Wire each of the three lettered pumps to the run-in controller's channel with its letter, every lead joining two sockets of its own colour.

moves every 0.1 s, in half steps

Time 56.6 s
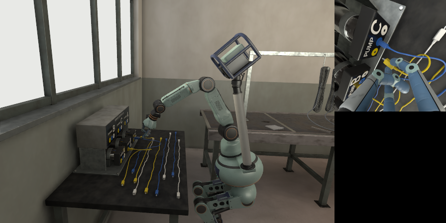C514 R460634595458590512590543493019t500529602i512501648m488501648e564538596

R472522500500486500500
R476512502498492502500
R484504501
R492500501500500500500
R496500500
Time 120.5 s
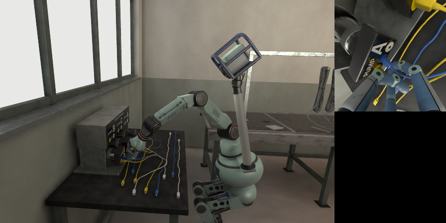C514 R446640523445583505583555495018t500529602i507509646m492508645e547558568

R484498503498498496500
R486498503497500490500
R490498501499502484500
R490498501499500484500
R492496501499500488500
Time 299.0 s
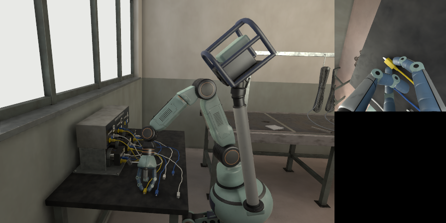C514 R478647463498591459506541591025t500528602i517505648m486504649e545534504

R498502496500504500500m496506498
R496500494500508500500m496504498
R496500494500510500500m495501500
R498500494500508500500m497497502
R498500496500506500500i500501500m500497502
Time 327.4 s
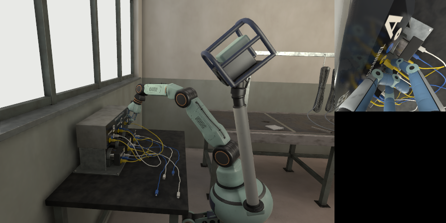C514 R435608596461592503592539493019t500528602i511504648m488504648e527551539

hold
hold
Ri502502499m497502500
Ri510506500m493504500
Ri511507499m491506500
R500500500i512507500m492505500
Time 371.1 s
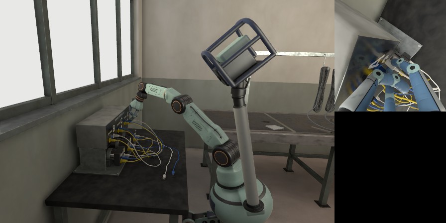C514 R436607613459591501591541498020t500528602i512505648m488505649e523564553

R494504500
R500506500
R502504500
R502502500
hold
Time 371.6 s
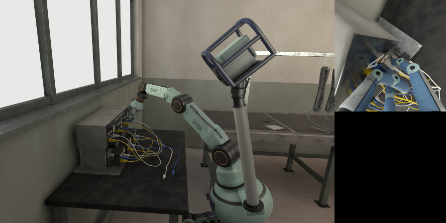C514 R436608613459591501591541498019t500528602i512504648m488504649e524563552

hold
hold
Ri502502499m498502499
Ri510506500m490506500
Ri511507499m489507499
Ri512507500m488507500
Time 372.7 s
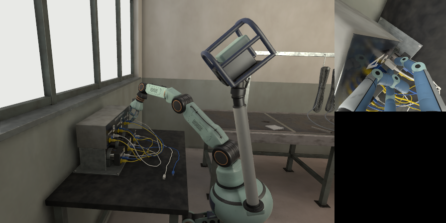C514 R436608613459591501591541498027t500528602i518509648m486508648e524563552

Rm498501499
hold
hold
hold
hold
R504502500500502506500
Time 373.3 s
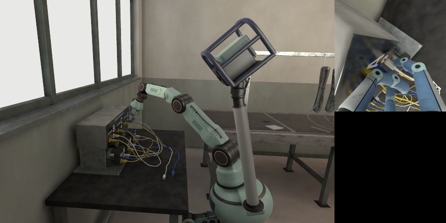C514 R436608613459591501591541498028t500528602i516509647m483509647e524563552

R510504501501502512500
R518504501499504518500
R520506501499504520500
R518506501501504516500
R512506499501504510500
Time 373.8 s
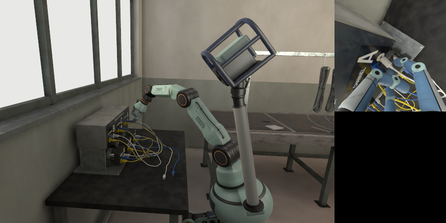C514 R440609613446584503584554495028t500528602i516509647m483509647e531552546

R504504500500502506500
hold
hold
R500500500
Ri491495500m508496500
Ri488493497m513493497
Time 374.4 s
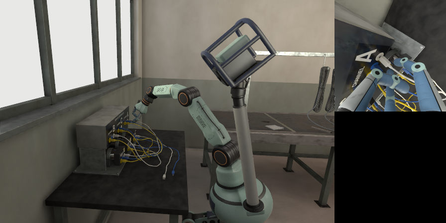C514 R440609613444583503583556494026t500528602i515508647m484509647e532551545

hold
hold
R500500500i491496496m510494495
Ri486495494m514492493
Ri482494491m518491490
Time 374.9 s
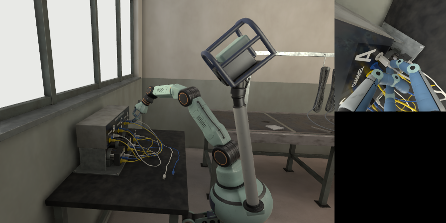C514 R441609613444583503583556494015t500528602i508503646m492503646e532551545

Ri479494489m519492489
Ri477495487m522492487
Ri475497485m523494485
hold
hold
R494502498
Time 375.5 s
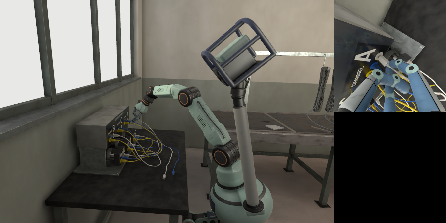C514 R441609613444583503583556494013t500528602i507501646m493502646e532551545

R492504499
R486504499
R480504499
R476504498
R474502498i496497497m501498501
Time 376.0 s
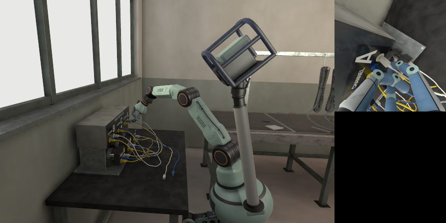C514 R439610613444583503583556494012t500528602i505506646m497506643e531552546

R472500498i499496498m498494501
R472500498500500500500m497488501
R478502499500500498500i495489495m497479498
R486498499500500496500i493482492m501477495
R490498499499500490500i491475488m506475491
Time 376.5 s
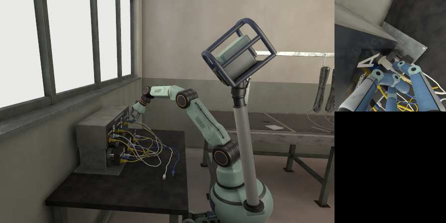C514 R437610613447585503585553494018t500528602i506510647m495510647e529555547

R494498496499500484500i488473485m509474487
R494496496501500484500i487473483m509474486
R492494499501500488500i487475482m509475485
hold
hold
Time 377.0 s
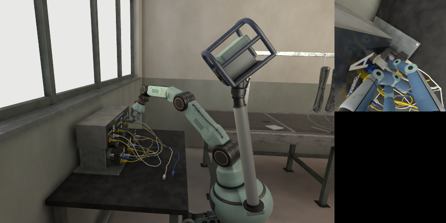C514 R439612613459591502591541494011t500528602i505498644m494498644e526559550

hold
R484488497
Ri510505503m490505503
Ri512507501m488507501
Ri511505499m489505499
R494498498500500500500i512503498m486500498
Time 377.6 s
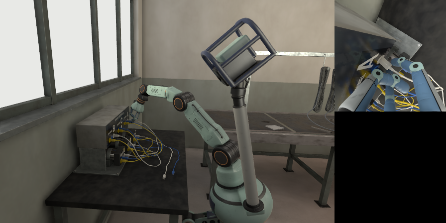C514 R437611613458591503590542494023t500528602i515503644m487506645e525559550

Ri510504501m486501501
Ri503503503m493501503
Ri497502503m499503504
Rm503502504
Ri496500500m501503504
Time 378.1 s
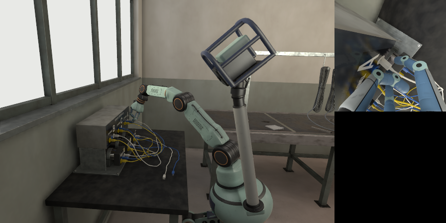C514 R437610613458591503590542494029t500528602i520507647m483507646e525560550

R500500498i497501500m500502501
Ri498502500
Rm500502499
hold
Ri500501500
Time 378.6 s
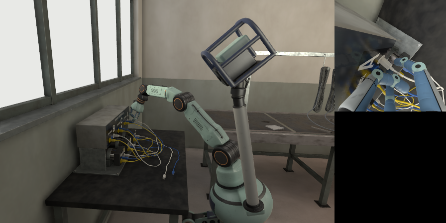C514 R437610613458591503590542494027t500528602i517509647m484508647e525560550

Rm499502500
hold
R502494500
R506486500
R514476495500498500500
R523470490500496500500
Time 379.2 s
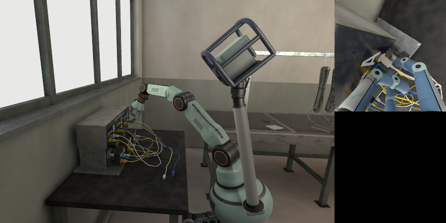C514 R439608612458591502591542494028t500528602i517509647m484509646e526558549

R534470474500490500500
R545478455500482500500
R554490436500474500500
R561502424500468498500
R565508416500464498500
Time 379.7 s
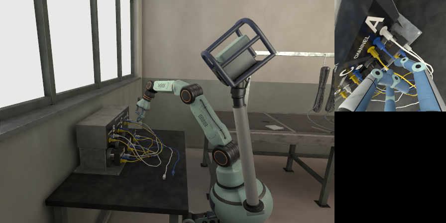C514 R451603599458591495590542511028t500528602i517509647m484509646e536544537

R567510414500464498500
R567512414500464498500
R565512414500464498500
R562514412500462498500
R560518412500462498500
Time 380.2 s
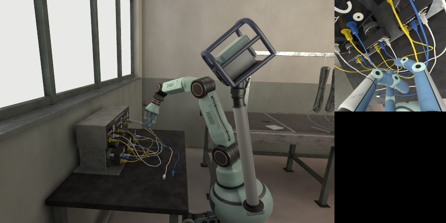C514 R469607575462591482581542541028t500528602i517509647m484509646e548533521

R560526412498462498500
R559532414498464498500
R555536414500464498500
R554538412500462498500
R554538412500462498500
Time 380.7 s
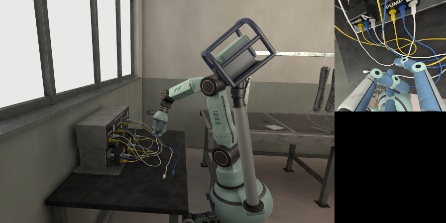C514 R485615551470591471563542566028t500528602i517509647m484509646e559529509

R555538412500464498500
R554538410500464498500
R554538412500464498500
R555538414500462498500
R555538414500462498500
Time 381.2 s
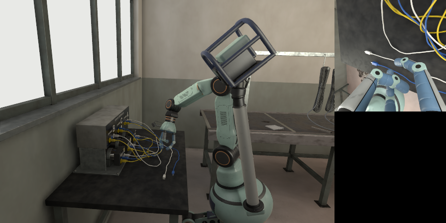C514 R500626527483591463537541583028t500528602i517509647m484509646e569527500

R551538417500464498500
R545540425498468500500
R534540444498472500500
R524536464500478500500
R513528481500484498500
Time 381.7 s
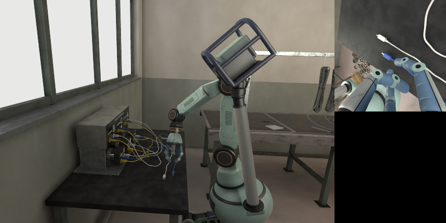C514 R511636509494591460513541591028t500528602i517509647m484509646e575526499

R504520494
R500510500500496500500
R500504500
hold
hold
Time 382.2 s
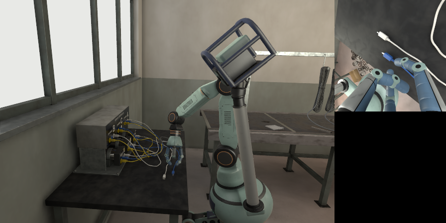C514 R512639508496591460509541591028t500528602i517509647m484509646e573526501

hold
R497506492
R497516484
R496524476
R496528472
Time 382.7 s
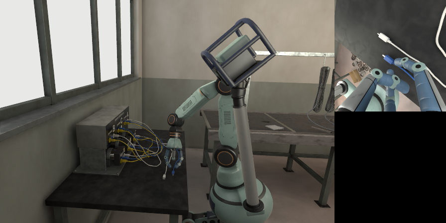C514 R512642505496591460509540591028t500528602i517509647m484509646e572526502

R497524478
R499518488
R500512496
R500508498
R500504498
